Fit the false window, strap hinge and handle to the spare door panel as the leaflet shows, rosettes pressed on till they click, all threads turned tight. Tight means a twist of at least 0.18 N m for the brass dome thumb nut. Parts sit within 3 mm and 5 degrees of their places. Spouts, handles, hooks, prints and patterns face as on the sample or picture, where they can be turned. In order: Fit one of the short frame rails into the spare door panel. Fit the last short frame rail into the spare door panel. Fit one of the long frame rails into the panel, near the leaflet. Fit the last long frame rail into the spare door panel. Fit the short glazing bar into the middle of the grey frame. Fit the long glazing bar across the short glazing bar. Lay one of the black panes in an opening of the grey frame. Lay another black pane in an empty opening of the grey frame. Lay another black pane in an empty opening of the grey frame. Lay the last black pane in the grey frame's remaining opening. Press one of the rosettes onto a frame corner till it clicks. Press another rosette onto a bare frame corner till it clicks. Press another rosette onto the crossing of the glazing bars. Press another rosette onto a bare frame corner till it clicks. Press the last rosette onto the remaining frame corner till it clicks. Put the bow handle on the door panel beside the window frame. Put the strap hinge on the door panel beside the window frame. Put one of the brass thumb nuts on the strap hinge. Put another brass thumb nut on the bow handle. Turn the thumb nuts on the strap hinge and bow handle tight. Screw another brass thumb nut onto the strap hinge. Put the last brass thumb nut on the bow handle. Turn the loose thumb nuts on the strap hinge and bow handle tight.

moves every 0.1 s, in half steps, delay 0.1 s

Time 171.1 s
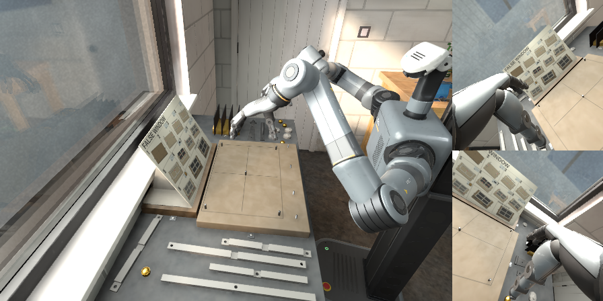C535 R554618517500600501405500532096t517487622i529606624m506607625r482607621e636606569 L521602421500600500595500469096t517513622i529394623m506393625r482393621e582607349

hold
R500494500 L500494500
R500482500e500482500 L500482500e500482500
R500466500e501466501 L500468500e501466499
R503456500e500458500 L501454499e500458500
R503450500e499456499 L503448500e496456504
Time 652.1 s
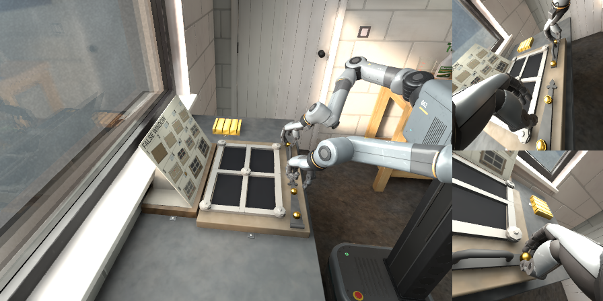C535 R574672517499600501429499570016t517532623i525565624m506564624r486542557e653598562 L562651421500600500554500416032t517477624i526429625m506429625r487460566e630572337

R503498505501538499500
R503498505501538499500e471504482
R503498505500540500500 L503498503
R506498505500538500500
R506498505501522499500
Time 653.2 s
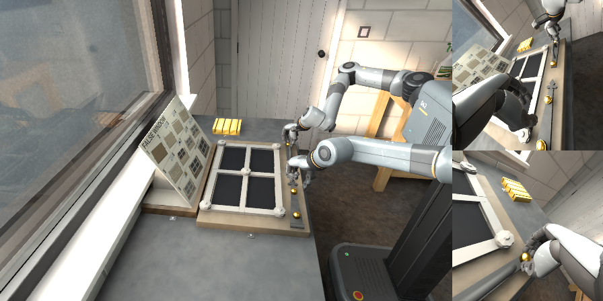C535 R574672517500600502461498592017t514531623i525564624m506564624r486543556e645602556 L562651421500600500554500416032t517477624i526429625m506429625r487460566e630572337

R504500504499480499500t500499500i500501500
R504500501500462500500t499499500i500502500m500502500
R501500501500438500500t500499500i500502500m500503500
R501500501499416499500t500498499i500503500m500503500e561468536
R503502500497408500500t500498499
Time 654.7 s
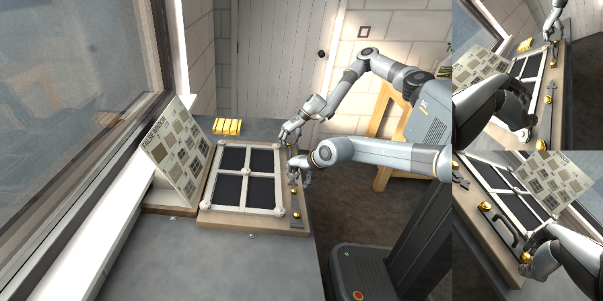C535 R575672517498600501402498480028t516524623i526569624m506569624r487541565e668589568 L563651421500600500554500416032t517477624i526429625m506429625r487460566e630572337

Rt501508500i499492500m500493500
Rt501503500i500498500m500499500
R501500499500502500500t501511498i500496499m500496499r500500499
R503500500500504500500t502520493i499492497m500491496r500500497
R501500499500506500500t503529488i499486495m500486494
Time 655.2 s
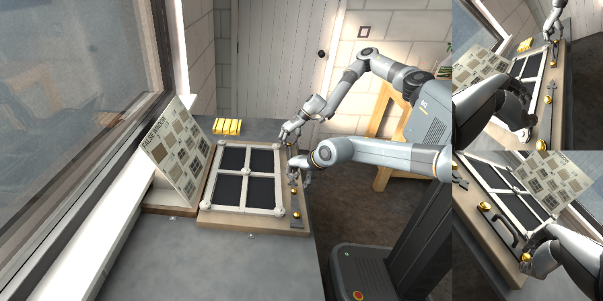C535 R575673517498600501402498481017t517532623i525565624m506566624r487540565e668589568 L562651421500600500554500416032t517477624i526429625m506429625r487460566e630572337

R500498500500510500500t503526489r500500497
R500498500500522500500t503527489i499485495m500484494r500500497
R500498500501532499500
R499498501501538499500t505527489r500500497
R500498503500540500500m500484493
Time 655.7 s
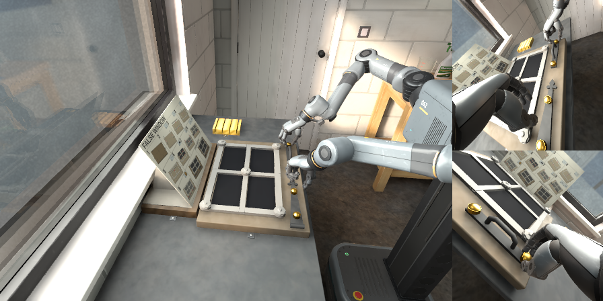C535 R574673517499600501400499504015t514533622i525563624m506565624r487540561e666591567 L562651421500600500554500416032t517477624i526429625m506429625r487460566e630572337

R500498503500538500500r500501497
R500498503500538500500
R502498507500540500500t510528488r500501498 L500500503
R502498507501540499500
R502498507501540499500
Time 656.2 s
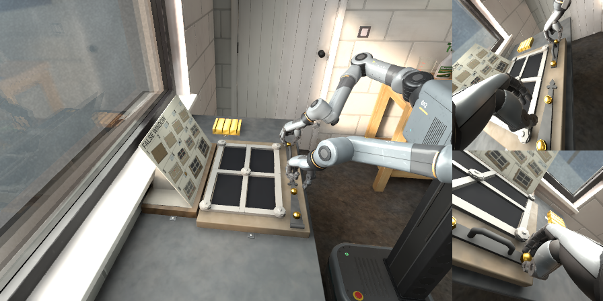C535 R574672516499600501408499539015t512533622i525563624m506566624r487542557e661595566 L562651421500600500554500416032t517477624i526429625m506429625r487460566e630572337

R502498507501542499500t512528488r500501499 L503498503
R503498508501542499500e469504486
R503498508501542499500
R505500510501542499500
R505500510501542499500
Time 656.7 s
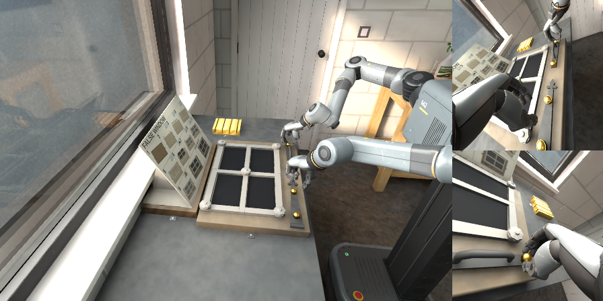C535 R574672516499600501428499569015t512532622i525562623m506566624r486543557e653598562 L562651421500600500554500416032t517477624i526429625m506429625r487460566e630572337

R506500511501542499500t514529488i499488496m500483493
R508500509501542499500
R509500511501544499500
R512500511501542499500t502529487i499487495m500481492
R513500512501526499500t500528488i499488496
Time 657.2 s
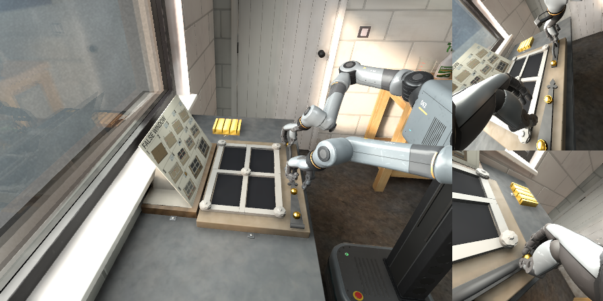C535 R572672516499600501457498590002t525543620i524557622m506566624r486543557e645602557 L562652421500600500554500416032t517477624i526429625m506429625r487460566e630572337

hold
R520502510501504496500
Rt497520490i499490496m500480492
hold
Rt498515493i499493497m500485494
